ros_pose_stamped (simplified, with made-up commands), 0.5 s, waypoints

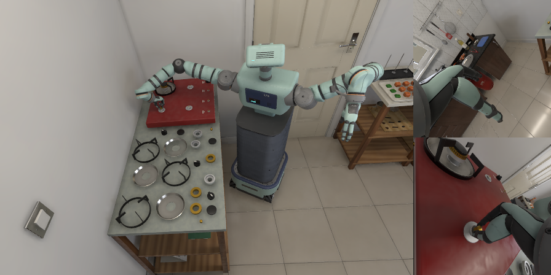R 308 -635 85, 0 0 -100, -92 39 0, 3, tips 12 28 104, 13 49 106, 5 38 53. L 400 426 385, 0 0 -100, -97 -25 0, 81, tips 13 10 103, 18 -89 104, 3 -90 105. Base. Camera 1217 329 1118, -56 -39 -73, -48 87 -9
right_pose: {position: {x: 0.3082, y: -0.6350, z: 0.0850}, orientation: {x: -0.551, y: 0.834, z: -0.001, w: 0.001}}
right_gripper: {position: 0.0026}
right_thumb: {thumb_x: 0.0123, thumb_y: 0.0282, thumb_z: 0.1042}
right_index: {index_x: 0.0132, index_y: 0.0490, index_z: 0.1058}
right_middle: {middle_x: 0.0055, middle_y: 0.0377, middle_z: 0.0529}
left_pose: {position: {x: 0.3997, y: 0.4263, z: 0.3850}, orientation: {x: -0.792, y: 0.610, z: 0.000, w: 0.002}}
left_gripper: {position: 0.0806}
left_thumb: {thumb_x: 0.0127, thumb_y: 0.0103, thumb_z: 0.1033}
left_index: {index_x: 0.0178, index_y: -0.0890, index_z: 0.1043}
left_middle: {middle_x: 0.0035, middle_y: -0.0895, middle_z: 0.1052}
base: {forward: 0.0000, left: 0.0000, turn_left: 0.000}

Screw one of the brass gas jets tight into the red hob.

right_pose: {position: {x: 0.3091, y: -0.6357, z: 0.0847}, orientation: {x: -0.047, y: 0.999, z: -0.003, w: 0.001}}
right_gripper: {position: 0.0000}
right_thumb: {thumb_x: 0.0144, thumb_y: 0.0399, thumb_z: 0.1007}
right_index: {index_x: 0.0152, index_y: 0.0365, index_z: 0.1014}
right_middle: {middle_x: 0.0055, middle_y: 0.0377, middle_z: 0.0527}
left_pose: {position: {x: 0.3996, y: 0.4263, z: 0.3850}, orientation: {x: -0.792, y: 0.610, z: 0.000, w: 0.001}}
